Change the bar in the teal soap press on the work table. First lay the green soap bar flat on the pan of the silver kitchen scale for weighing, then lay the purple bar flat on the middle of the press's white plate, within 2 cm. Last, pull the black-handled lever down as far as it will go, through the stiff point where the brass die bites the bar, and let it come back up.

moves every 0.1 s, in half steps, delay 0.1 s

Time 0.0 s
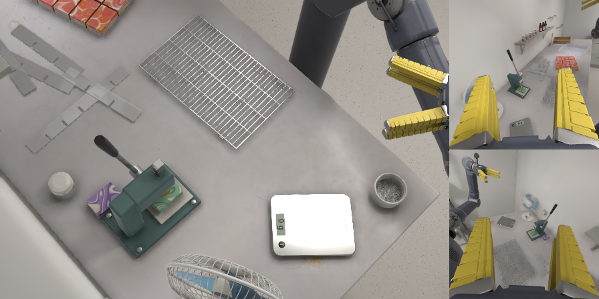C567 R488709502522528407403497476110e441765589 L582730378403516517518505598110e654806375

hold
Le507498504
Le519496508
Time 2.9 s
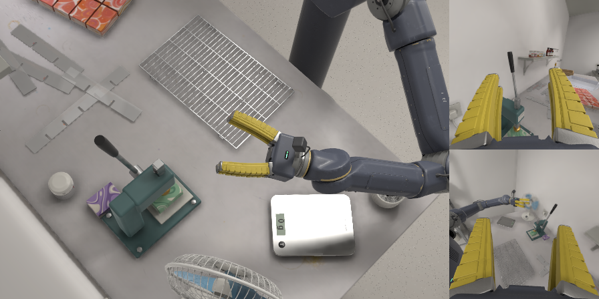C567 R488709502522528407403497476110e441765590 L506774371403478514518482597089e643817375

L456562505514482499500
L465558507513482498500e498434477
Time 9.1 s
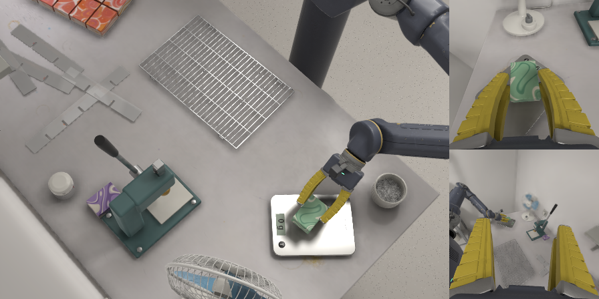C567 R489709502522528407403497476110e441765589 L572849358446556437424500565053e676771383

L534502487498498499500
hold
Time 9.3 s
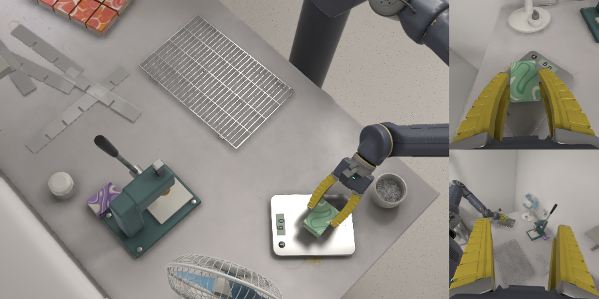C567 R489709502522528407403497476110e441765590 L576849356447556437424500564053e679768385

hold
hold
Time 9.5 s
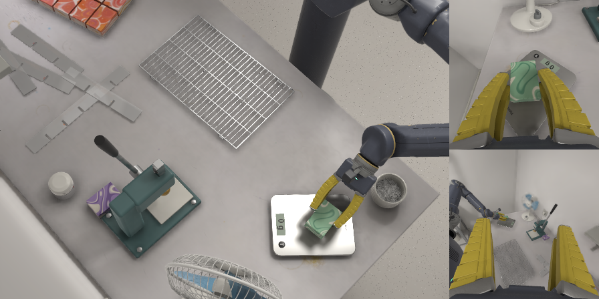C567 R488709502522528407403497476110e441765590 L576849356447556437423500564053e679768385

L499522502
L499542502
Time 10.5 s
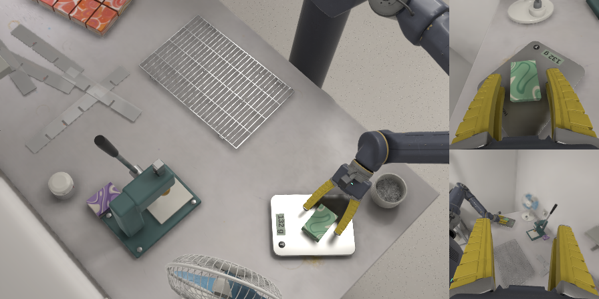C567 R488709502522528407403497476110e441765589 L576860356447555436423500564089e675774382

hold
hold
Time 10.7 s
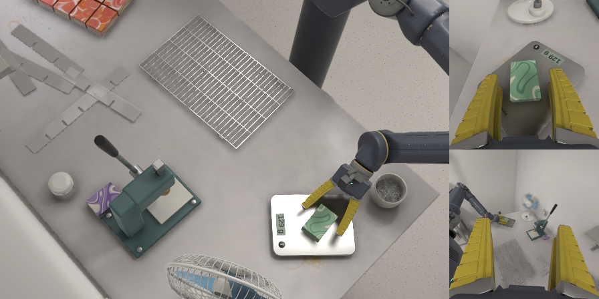C567 R488709502522528407403497476110e441765589 L576860356447555436423500564089e675774382

hold
L503472503
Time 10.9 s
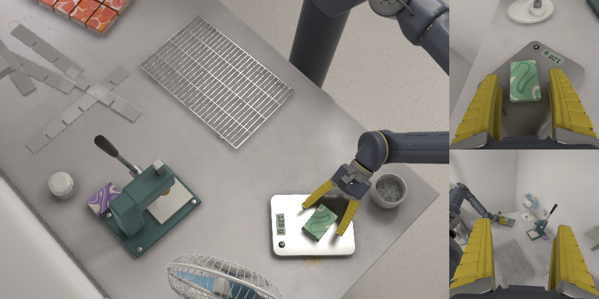C567 R488709502522528407403497476110e441765590 L576860356447555436423500564089e675774382

L501444508
L482430519
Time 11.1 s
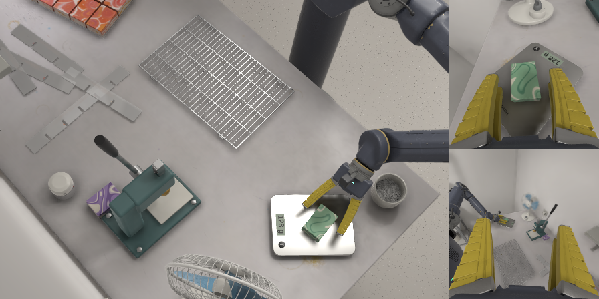C567 R489709502522528407403497476110e441765589 L576854357447555436423500564089e677771384

L457436526
L429462534499502502500
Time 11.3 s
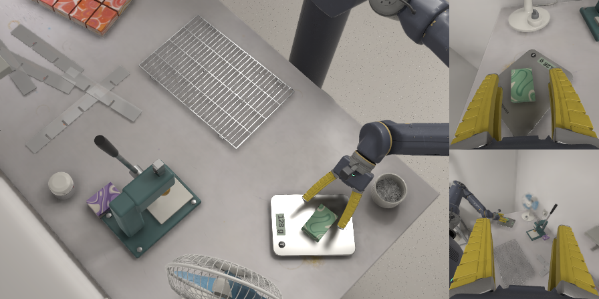C567 R488709502522528407403497476110e441765589 L572847360447556436423500564089e677771384

L410490539497504503500
L398504540497504503500
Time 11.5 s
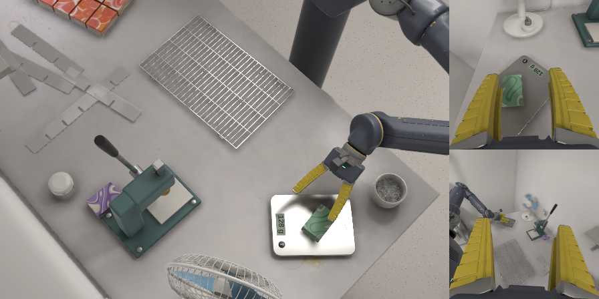C567 R489709502522528407403497476110e441765590 L563845364445555437424500565089e670778379

L398506540497504503500
L400506541
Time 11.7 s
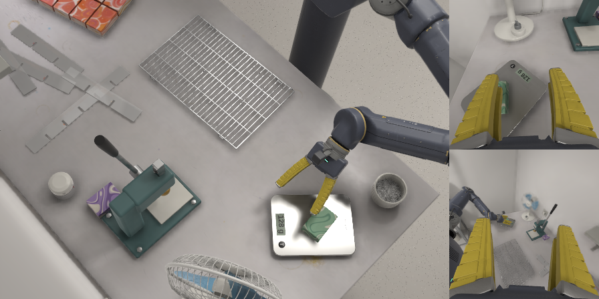C567 R488709502522528407403497476110e441765590 L552846368444554437425500567089e661787375

L400504541497502503488e394580468
L400506541497504503500
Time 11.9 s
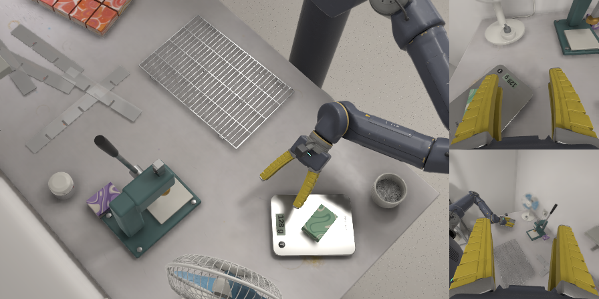C567 R488709502522528407403497476110e441765590 L541847373443553437426500567089e650796371

L400504541497504503500
L401506542499504502500
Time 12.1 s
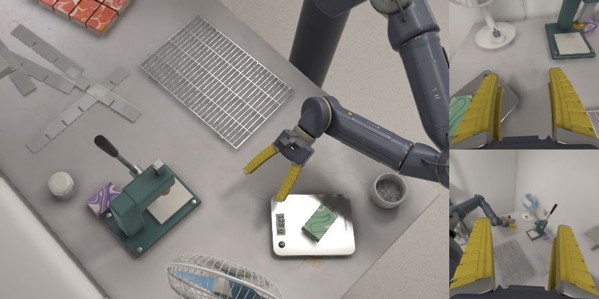C567 R488709502522528407403497476110e441765590 L533847376442552437427500568089e644800370

L401506542497502503500
L400504544497502503500
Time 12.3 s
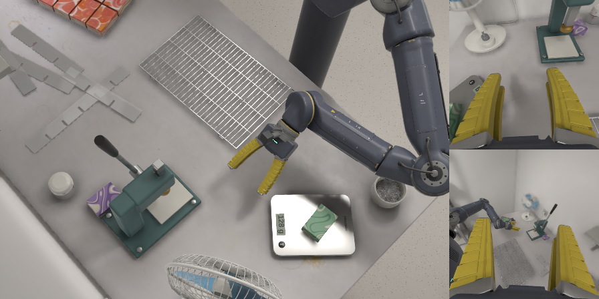C567 R488709502522528407403497476110e441765590 L520848382441551438427500569078e626811369

L400504541497504503500
L400504541e391538515
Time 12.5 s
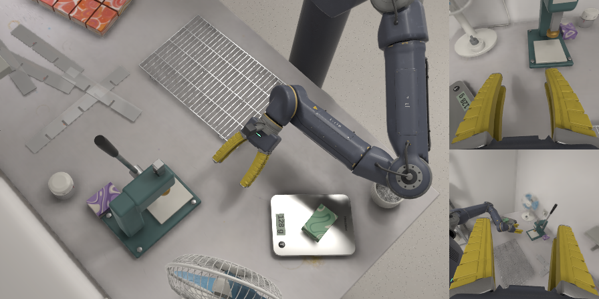C567 R488709502522528407403497476110e441765590 L509848386439550438428500570078e614817370

L401506542497504503500
L401504542496504502500
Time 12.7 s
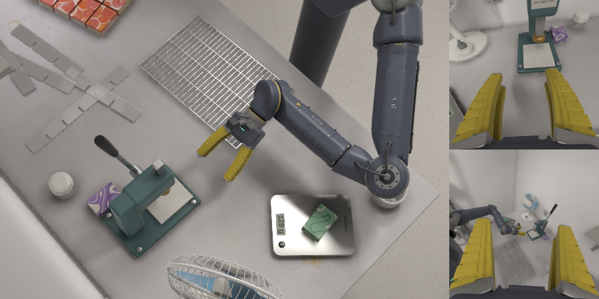C567 R488709502522528407403497476110e441765590 L499849391438549438429500570078e602820372

L401506540497504503500
L398504537497504503500
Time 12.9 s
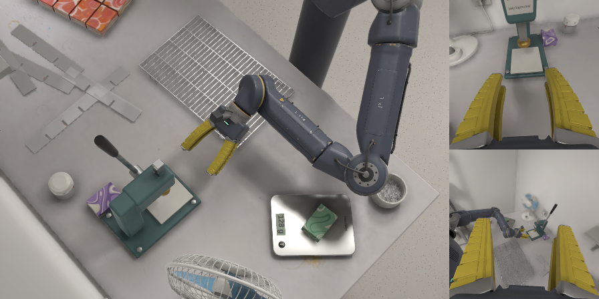C567 R488709502522528407403497476110e441765590 L488849395437548438430500571078e591824376

L398506531
L396508517499504502500
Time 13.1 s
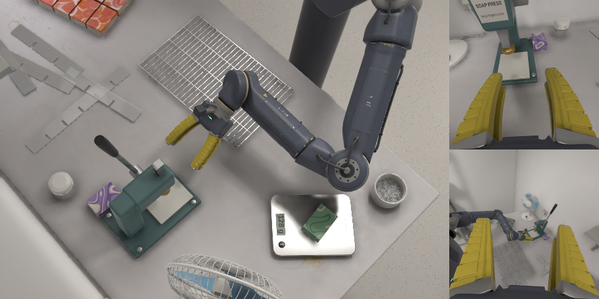C567 R488709502522528407403497476110e441765590 L477850398437547439430500572078e581826380

L396508499e425488523
L400510476499502502500e437478515
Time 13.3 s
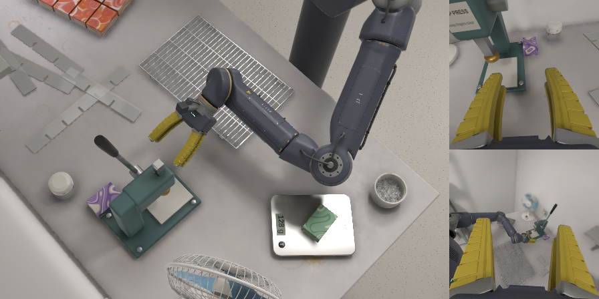C567 R488709502522528407403497476110e441765590 L466851399436547439431500573078e573825383

L404510458497502503500e447474513
L414512440
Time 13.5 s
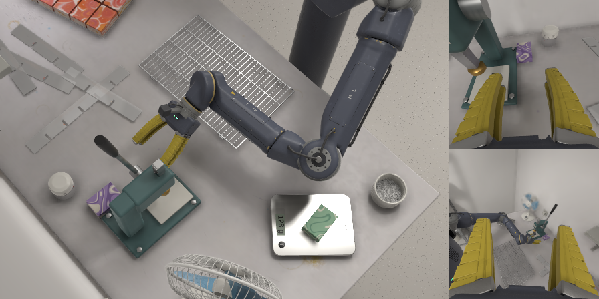C567 R488709502522528407403497476110e441765590 L458852396436546439431501573078e569824384

L425514431
L442510435502502501500
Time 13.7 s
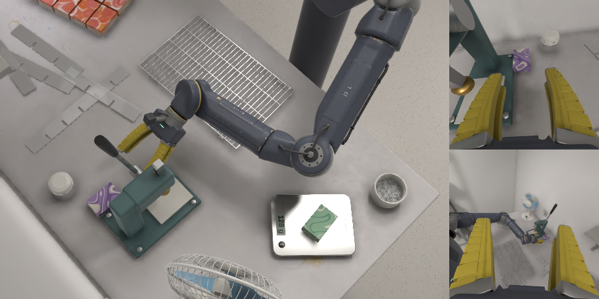C567 R488709502522528407403497476110e441765590 L447853388435545439431501573078e562820386

L460508451
L480504470
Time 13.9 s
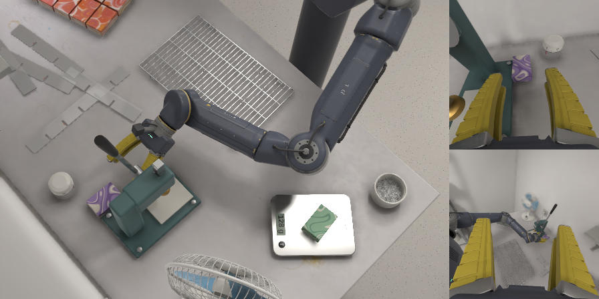C567 R488709502522528407403497476110e441765590 L443854384435545439432500573078e561819386

hold
hold
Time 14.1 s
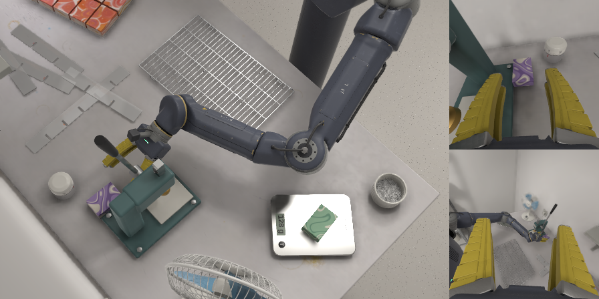C567 R488709502522528407403497476110e441765590 L441854382435545439432500573078e560818386

hold
L486508483
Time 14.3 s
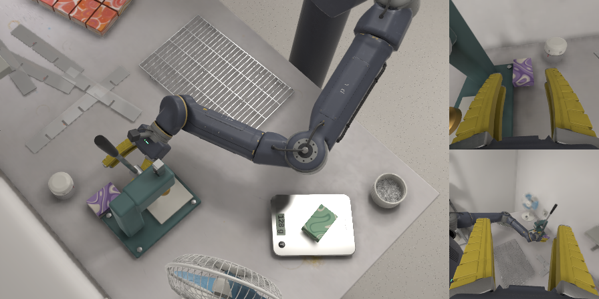C567 R488709502522528407403497476110e441765589 L441854381435545439432500573078e560818386

L469516466
L456522453
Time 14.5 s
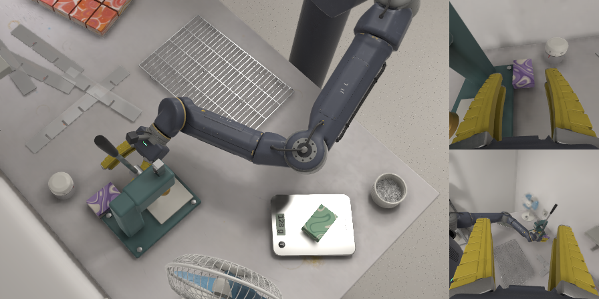C567 R488709502522528407403497476110e441765590 L438856378435545439432500573078e558818387

L453526450500502500500
L461524456
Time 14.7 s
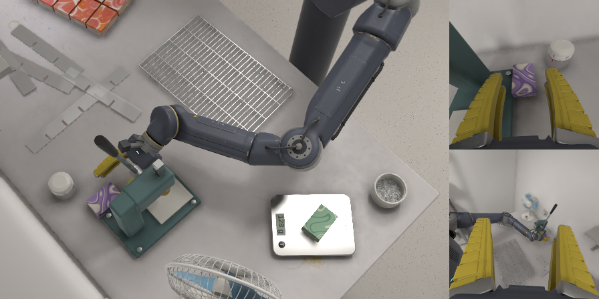C567 R488709502522528407403497476110e441765590 L433859373434545440432500574078e555817389

L469518469
L483508483
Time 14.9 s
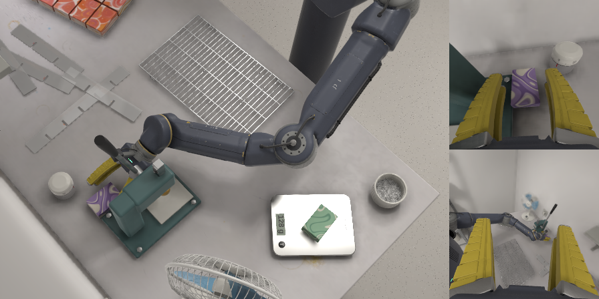C567 R488709502522528407403497476110e441765590 L430861369434545440433500574078e552817391

hold
hold
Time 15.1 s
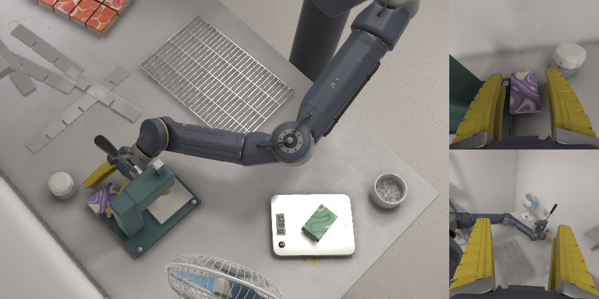C567 R488709502522528407403497476110e441765590 L429861369434545440433500574078e551817391

L500502500500500500460
L500502500500500500460
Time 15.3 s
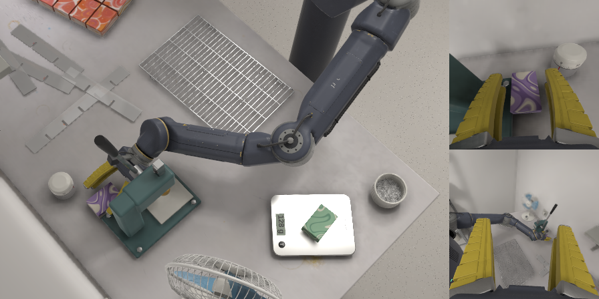C567 R488709502522528407403497476110e441765589 L429861369434545440433500574078e551817391

L500500500500500500460
hold
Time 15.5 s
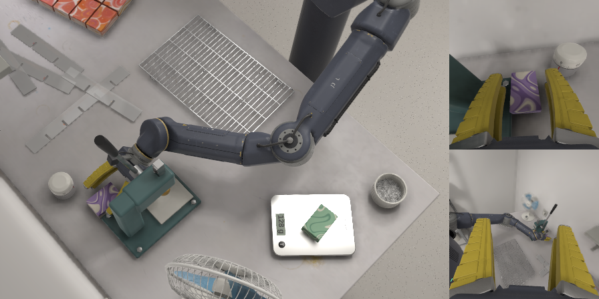C567 R488709502522528407403497476110e441765590 L429861369434545440433500574072e551817391

L500500500500500500460
L500500500500500500460
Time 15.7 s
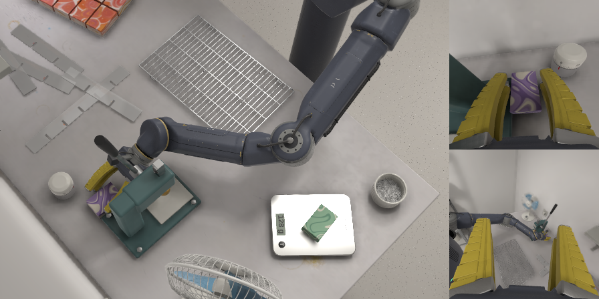C567 R488709502522528407403497476110e441765590 L429861369434545440433500574055e551817391

L500500500500500500490
L500502500500500500490
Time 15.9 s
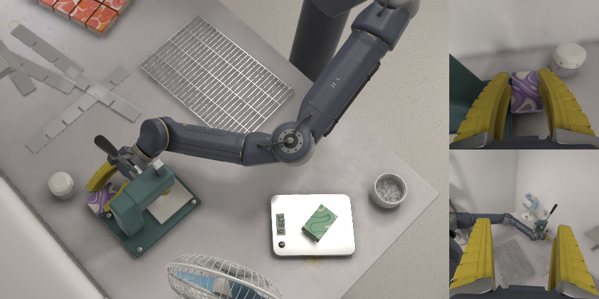C567 R488709502522528407403497476110e441765590 L429861369434545440433500574053e551817391

L500502500500500500490
hold
